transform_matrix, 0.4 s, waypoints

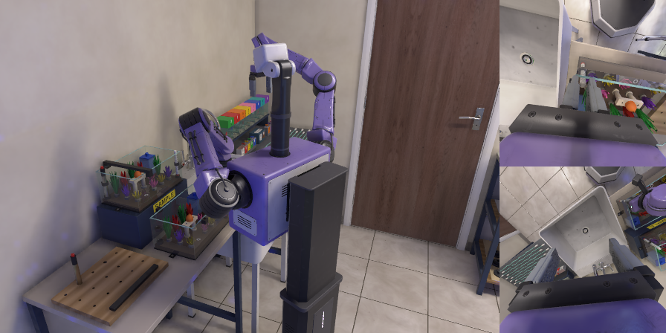R 473 -348 538, 0 0 -100, 0 100 0, 94. L 441 -86 148, 0 -1 -100, -38 92 -1, 18. Base. Camera -699 858 929, 66 -63 -41, -70 -72 -1
right matrix: -1.000 0.000 0.000 0.473 0.000 1.000 0.000 -0.348 0.000 0.000 -1.000 0.538; gripper: 0.094
left matrix: -0.923 -0.384 0.001 0.441 -0.384 0.923 -0.011 -0.086 0.004 -0.010 -1.000 0.148; gripper: 0.018
base: 0.000 0.000 0.000

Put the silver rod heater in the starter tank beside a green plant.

right matrix: -1.000 0.000 0.000 0.473 0.000 1.000 0.000 -0.347 0.000 0.000 -1.000 0.538
left matrix: -0.923 -0.384 0.000 0.445 -0.384 0.923 -0.012 -0.046 0.004 -0.011 -1.000 0.173
